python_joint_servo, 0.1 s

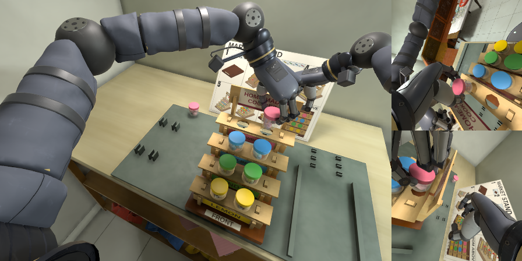R joints 90 21 -82 57 110 -68 -43, 661 -61 999, 0 0 -100, 26 97 0, 26, tips 16 19 107, 16 75 108, 6 43 74, -10 40 66, -21 39 60. L joints 103 24 -95 80 -48 65 99, 546 -13 1051, 26 -16 -95, 55 83 1, 39, tips 15 -19 124, 24 -73 125, 6 -73 125, -10 -43 56, -22 -42 51. Torso joints 661. Base. Head 22 46. Camera 125 30 1373, 64 26 -72, 38 -93 0
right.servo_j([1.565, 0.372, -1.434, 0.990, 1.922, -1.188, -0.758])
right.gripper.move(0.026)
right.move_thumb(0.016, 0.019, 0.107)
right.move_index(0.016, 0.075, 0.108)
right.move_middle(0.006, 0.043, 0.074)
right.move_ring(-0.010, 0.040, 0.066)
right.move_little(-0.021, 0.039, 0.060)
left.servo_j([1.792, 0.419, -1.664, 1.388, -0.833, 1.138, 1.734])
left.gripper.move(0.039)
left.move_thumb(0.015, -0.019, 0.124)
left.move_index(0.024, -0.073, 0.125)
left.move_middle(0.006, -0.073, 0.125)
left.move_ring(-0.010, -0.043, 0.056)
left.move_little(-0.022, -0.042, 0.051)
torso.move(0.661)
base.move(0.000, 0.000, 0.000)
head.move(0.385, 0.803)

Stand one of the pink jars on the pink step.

right.servo_j([1.565, 0.373, -1.434, 0.992, 1.922, -1.188, -0.757])
left.servo_j([1.776, 0.421, -1.671, 1.399, -0.847, 1.114, 1.729])
left.gripper.move(0.024)
left.move_thumb(0.015, -0.030, 0.123)
left.move_index(0.023, -0.067, 0.124)
left.move_middle(0.006, -0.068, 0.123)
left.move_little(-0.022, -0.042, 0.050)
